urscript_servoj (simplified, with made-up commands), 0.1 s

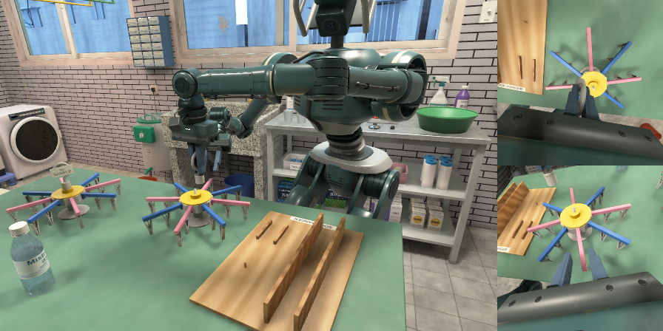R joints -7 45 -2 138 -128 65 -2, 401 -196 101, 60 47 -64, 62 -78 0, 30. L joints 100 -4 -98 57 -77 89 78, 521 -61 178, 0 0 -100, 32 -95 0, 7. Torso joints 317. Base. Camera 896 559 462, -61 -70 -37, -74 67 -4
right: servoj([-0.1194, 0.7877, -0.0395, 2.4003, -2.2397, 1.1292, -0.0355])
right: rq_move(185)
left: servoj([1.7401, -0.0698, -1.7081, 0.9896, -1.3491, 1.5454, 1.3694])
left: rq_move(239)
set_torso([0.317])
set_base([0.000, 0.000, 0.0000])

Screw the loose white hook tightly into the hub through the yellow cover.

right: servoj([-0.1189, 0.7878, -0.0397, 2.4014, -2.2399, 1.1314, -0.0336])
left: servoj([1.7234, -0.1745, -1.7130, 0.8960, -1.3430, 1.5324, 1.5201])
left: rq_move(255)
set_base([0.000, 0.000, -0.0001])
